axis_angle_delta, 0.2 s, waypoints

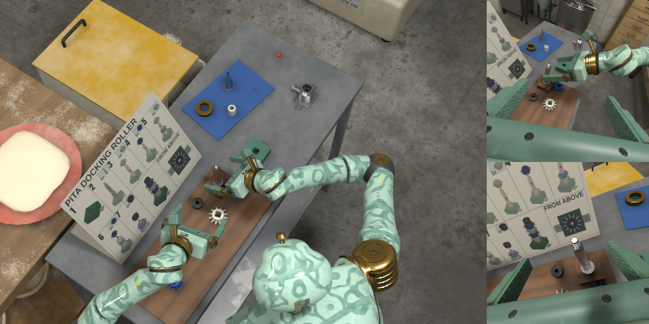R 541 -88 167, 73 39 -56, 39 -91 -12, 110. L 396 52 328, 50 -71 -50, -80 -60 5, 110. Base. Camera -189 287 1910, 37 -23 -90, -53 -85 0

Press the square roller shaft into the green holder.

right position: -0.5 -1.0 -2.0; rotation: -0.89 0.45 0.07 7.7
left position: 0.0 0.0 0.0
base: 0.0 0.0 0.0
